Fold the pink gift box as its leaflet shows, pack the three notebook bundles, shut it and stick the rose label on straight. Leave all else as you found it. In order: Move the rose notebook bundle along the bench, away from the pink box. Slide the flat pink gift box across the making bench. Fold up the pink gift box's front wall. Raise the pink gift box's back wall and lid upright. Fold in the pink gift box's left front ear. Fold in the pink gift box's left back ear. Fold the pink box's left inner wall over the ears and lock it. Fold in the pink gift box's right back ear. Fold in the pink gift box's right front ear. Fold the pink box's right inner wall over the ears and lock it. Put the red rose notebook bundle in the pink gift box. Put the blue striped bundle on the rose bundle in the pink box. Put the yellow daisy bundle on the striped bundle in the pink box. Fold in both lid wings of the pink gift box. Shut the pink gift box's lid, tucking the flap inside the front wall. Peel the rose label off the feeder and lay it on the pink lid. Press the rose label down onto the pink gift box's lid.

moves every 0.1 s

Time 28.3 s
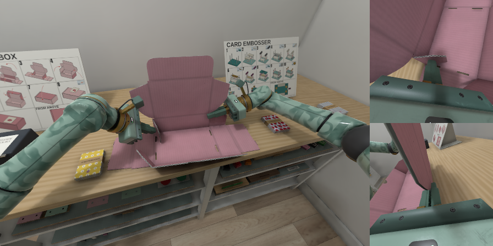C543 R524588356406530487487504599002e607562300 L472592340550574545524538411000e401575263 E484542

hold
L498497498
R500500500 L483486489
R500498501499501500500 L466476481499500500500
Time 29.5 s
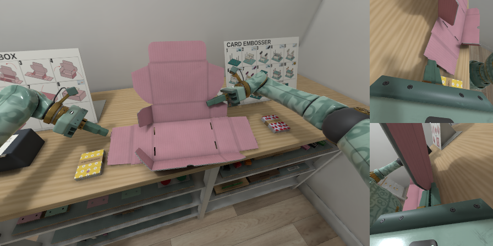C543 R524578363407527475489544589002e597556308 L430594336573568509530481407000e389564259 E484542

L499532506
L514515504
L521503503
R500500499 L522496502
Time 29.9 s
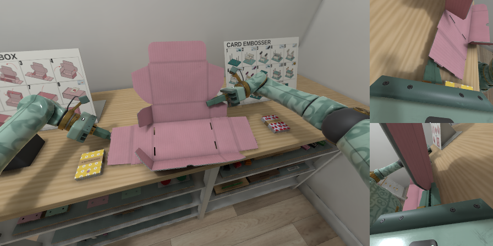C543 R523578363407527475489544589002e597556308 L435600338573568509530481407000e393568261 E484542

R500506500499500500500 L519481498501501504500
R499512501497500500500 L516466493501502507500
R497513499 L519459490502503511500
R497512499498500501500 L523462490502504513500
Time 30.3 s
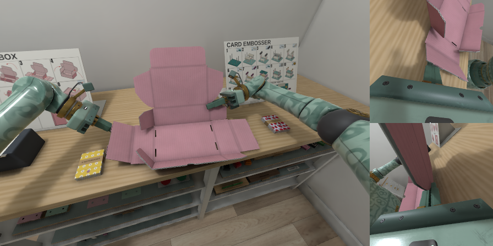C543 R524583363407527474489546588002e596557309 L442587336565576509529486405000e392563262 E484542

R498510499 L528464491502505514500
R498507500 L532467491502506514500
R499505499502501501500 L536473491502507514500
R500505498505501502500 L539479490502507515500
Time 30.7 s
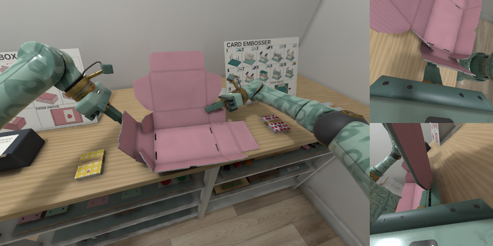C543 R523586363407527473488547588002e594559309 L453576333551586506524493403000e395552268 E484542

R501505496511502502500 L542485491502509515500
R501505493515501502500 L540490493503509514500
R501502494512501501500 L526495496502506509500
L510498498
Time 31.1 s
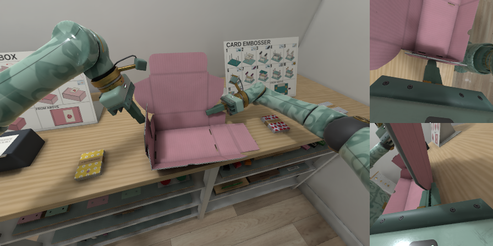C543 R524588361406529479489531594002e599561306 L468571330534594504513500401000e404543276 E484542

hold
hold
hold
hold
L501499500
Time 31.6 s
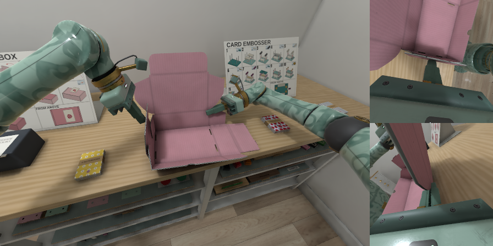C543 R524588361407529479488531594002e600560306 L468571330534594504513500401000e405543276 E484542

hold
hold
hold
R500500497506500501500 L501501491500500503534
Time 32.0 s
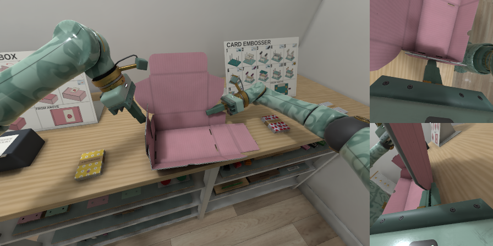C543 R524588361407529479488531594002e600560306 L469571330534594504514500401001e405543276 E484542

R500500494511501502500 L503502482501500505540
R501500492513501503500 L504502477501500507540
R501500492513500502500 L504502477501500507540
R501501493514500502500 L503503478500500507540
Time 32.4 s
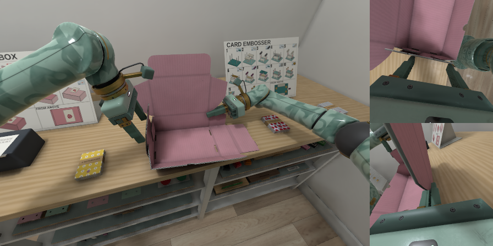C543 R524588358406529484488516598002e605561302 L470572323526596506513502401080e403540275 E484542

R501500494513501502500 L504504478501499506527
R501499496508501501500 L509510474506491506500e495499497
L514518472513482506500
L515526475519477507500
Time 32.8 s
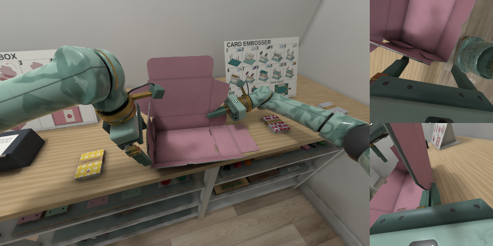C543 R524588357405530487488504599002e608562300 L473577312515597517526513404107e401539273 E484542

L515528483521478507500
L511521499517485505500
L505511515511493503500
L500502527505498501500
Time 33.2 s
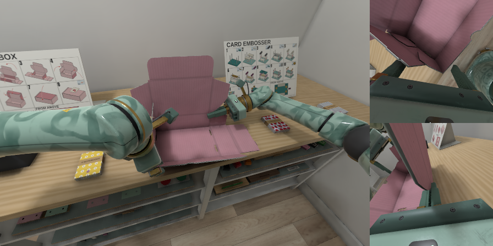C543 R525588357405530488489504599002e608562300 L477586312499590544544539419107e406538276 E484542

L498497531502501501500
L499494529502503500500e503510502
R498499497500498501500 L499494524502503500500e503510502
L500495517502504500500
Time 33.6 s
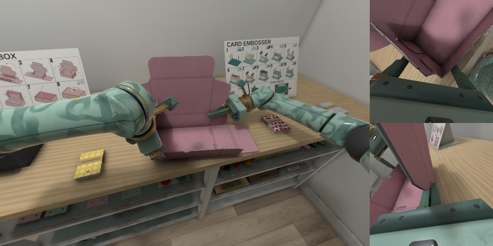C543 R525588357405530489490503599002e608561299 L476584323500589546542542419107e407541277 E484542

L501497512502505501500
L504499507501511500500
L507500504499518499500
L507503503494520498500
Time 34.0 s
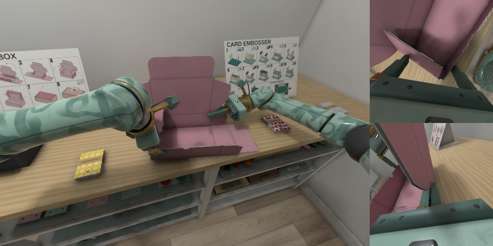C543 R525588357405530489489503599002e608562299 L478584325508589545527541413107e407544277 E484542

L506506502489517497493
L505508501484513497500
L504508499481510500500
L500506495482512514500
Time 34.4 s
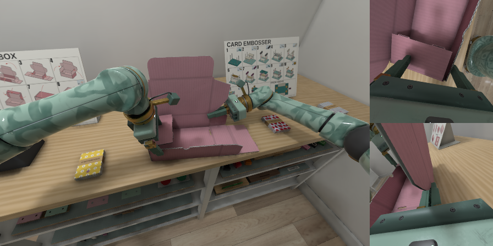C543 R525588357405531488489504599002e608562299 L480586326514597522511520403101e409546278 E484542

L497504491486519526500
R499498498 L495502491490529528500
L492502494492536522500
L491502500496540518500e513505504
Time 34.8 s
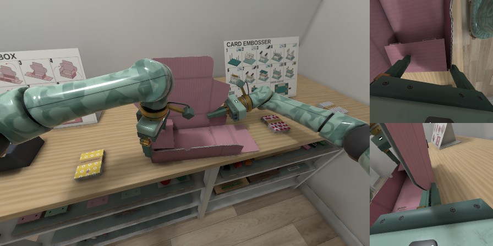C543 R524588356406530487488504599002e608562299 L477586324485598512466506406100e421537283 E484542

L492500507500542515500e504514501
L495500511503543511500e499522499
L497500513504543508485e494528497
L498500513505543506500
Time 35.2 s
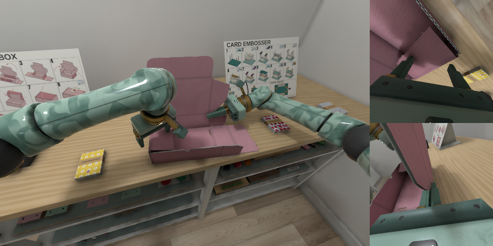C543 R524588357405530487488504599002e607562300 L475587328482594527418501443085e421545283 E484542

L499501513505543504483
L501504511503535502500
L501509509501525501489
L500514509502514501500
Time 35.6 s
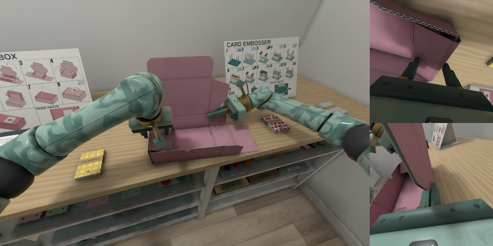C543 R524588357405530487488504599002e608562300 L476589333494593536401500484059e418558280 E484542

R500499500501500501500 L499519509503505501490
R500499499 L497520510504501501500
L495519509504500501475
L490515505
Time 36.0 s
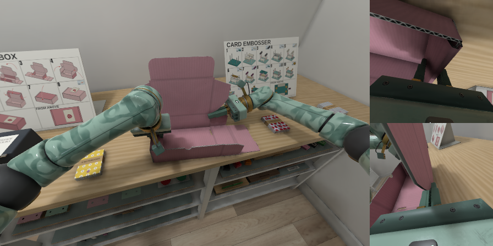C543 R525588357405530488489503599002e608562299 L474595336494591541401500486025e418565278 E484542

L492511500501500500490
L492510500500500501490
L493511500499499502490
L495515501498499502490
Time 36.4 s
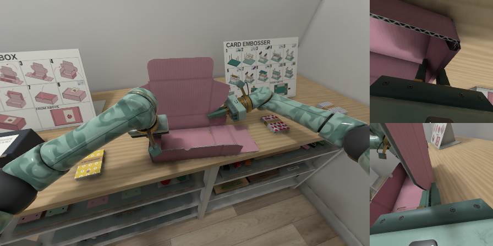C543 R524589357405530488488503599002e608562300 L473596337496590543401502487021e416567276 E484542

L495520501498499503490
L495524501498499503490
L495527501498499503490
L495528501497499503490
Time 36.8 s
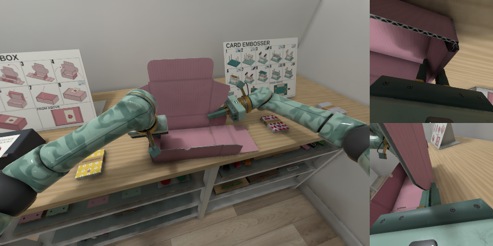C542 R524589357405531488489502599002e607562300 L473596337497590544401503487019e415568277 E484542

R499501502500500500500 L499502502499500500500
hold
L500502502499500500492
hold
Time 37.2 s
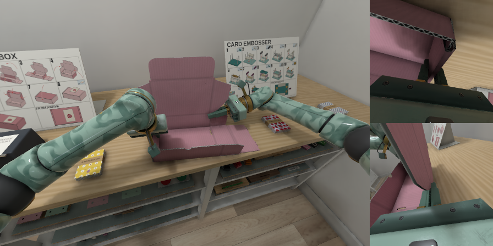C543 R525588357405530489489502599002e608562299 L473596337498589545401504488014e415567276 E484542

hold
hold
L500504498497499502510
L499505497496499504493
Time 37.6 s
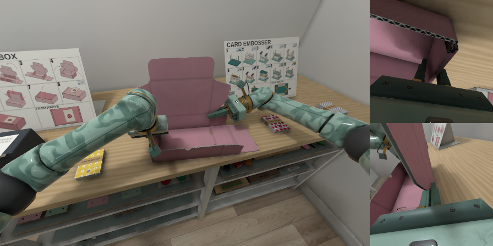C543 R525589357405530489489502599002e608562299 L473596337497590544401502487024e416567276 E484542

L498503498
L499501499
hold
L500501500499499500500
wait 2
L500506500
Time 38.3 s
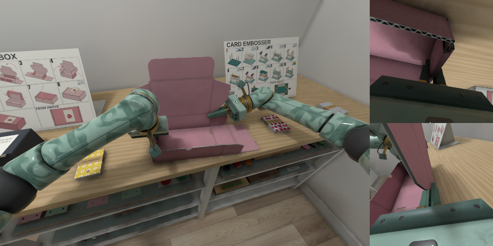C543 R525589357405530489489502599002e608562299 L473597336494590542401499488009e416566276 E484542

L500511500
L500514500
L500517500
L500518500
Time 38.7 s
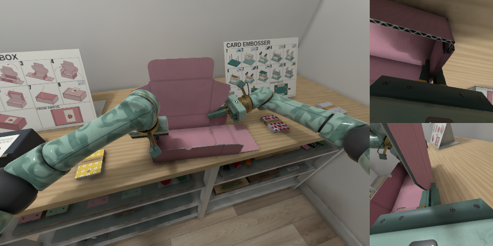C543 R525589358405531489489502599002e608562300 L472598337494590542401499488010e416567277 E484542

hold
hold
hold
R500501501500500501500
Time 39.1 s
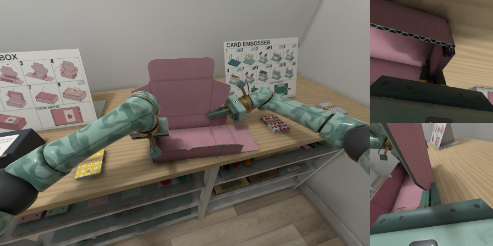C543 R525589357405530489489502599002e608562300 L472599337494590542401499488009e416568277 E484542

hold
R499500501500500500500
hold
R499500501500500499515 L500512500
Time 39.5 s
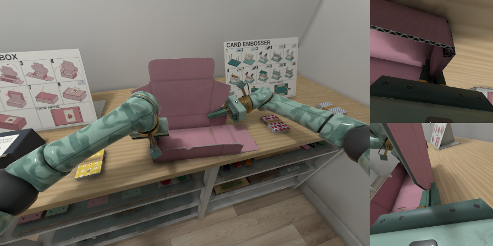C543 R525589358405530489489502599002e608562300 L472599337494590542401499488009e416568277 E484542

L500507500
R501500501500500500518 L501502500498499499495
R514495502499500500500 L501500500
R531489504
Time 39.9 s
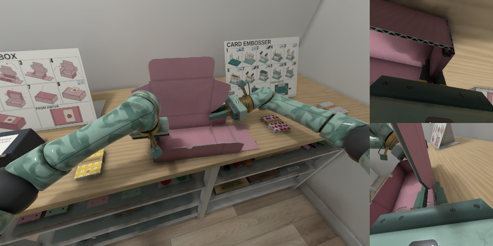C543 R527588357405530489489502599020e609561299 L473598336494591542401499487009e417567276 E484542

R543484505
R548485507500500499500 L500500499
R541499512503498495500
R529516517507497490480
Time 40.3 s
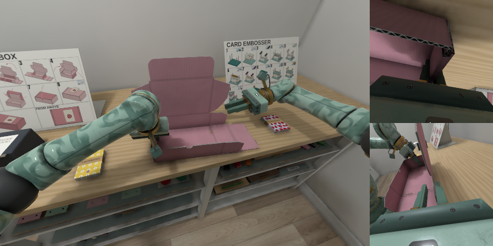C543 R545583361406533489488501599020e612557297 L473598336494591541401499487009e417567277 E484542

R502523511509497489500
R478520500510499490500
R472514490515498491500
R481508486521497490500
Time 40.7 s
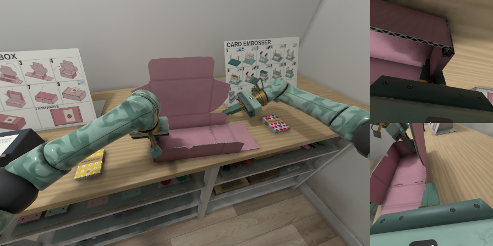C543 R541591362412548492484488598000e611557298 L473598336494591541401499487009e417567276 E484542

R492504483527496489500 L500500500500499500500
R498501481530494488500
R499500482531493486500
R497500484531493484500
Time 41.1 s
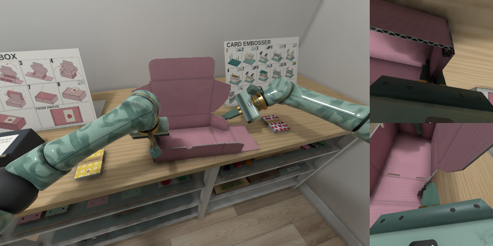C543 R539592356421561506474458587000e620553290 L473598336494591541401499488009e417567277 E484542

R494500485530493483500
R493500486528492481500
R491500488527491480500
R489500490526491479500
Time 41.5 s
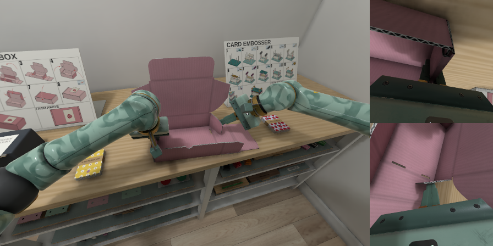C543 R537592351437573526451436559000e623550287 L473598336494591541401499487009e417567277 E484542

R487500491523490477500
R486500493521489475500e485496519
R486500496519488473500e479494525
R485500498517487472500
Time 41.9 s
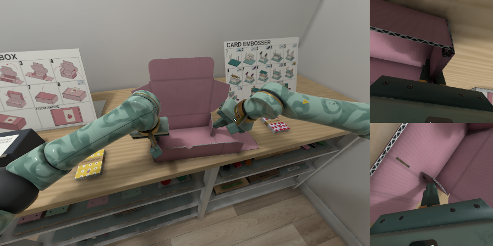C543 R531593348457580543423443529000e618548293 L473599336494591541401499487009e417567277 E484542

R484500500514486471500
R483500503511485470500
R482500507508484469500
R483499509506483471500
